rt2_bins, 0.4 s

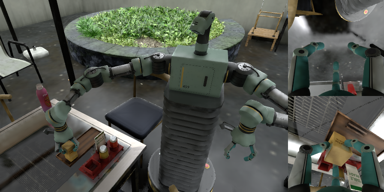R 498 -582 838, 0 0 -100, -95 30 0, 47, tips 0 -26 145, 30 16 146, -30 16 146. L 360 231 955, 0 0 -100, -98 -18 0, 70, tips 0 44 147, 37 -21 146, -37 -21 147. Base. Camera 1021 24 1660, -78 -26 -57, -32 95 -1

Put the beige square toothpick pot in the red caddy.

0 135 171 152 128 128 132 197 128 128 128 128 128 128 129 129 128 128 128 128 128 128 128 129 128 128 128 128 128 128 128 128 128 128 128 128
